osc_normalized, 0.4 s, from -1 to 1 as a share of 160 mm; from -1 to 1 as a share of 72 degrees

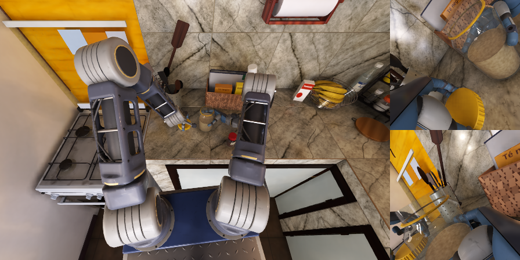R 684 -130 77, -17 97 -18, 98 17 1, 81, tips 12 -12 102, 17 85 106, 3 79 106, -10 79 102. L 661 -7 73, 2 -1 -100, -96 26 -2, 66, tips 13 1 105, 20 -78 106, 5 -78 105, -9 -34 50. Camera 135 -8 742, 58 -6 -81, -11 -99 0

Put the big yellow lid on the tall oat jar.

[0.000, 0.000, 0.000, 0.000, 0.000, 0.000, -0.66, 0.000, 0.000, 0.000, 0.000, 0.000, 0.000, 0.000, 0.000, 0.000, 0.000, 0.000, 0.000, 0.005, -0.050, 0.557, -0.003, -0.022, -0.005, -0.27, 0.000, 0.000, 0.000, 0.000, 0.000, 0.000, 0.000, 0.000, 0.000, 0.000, -0.006, -0.006]
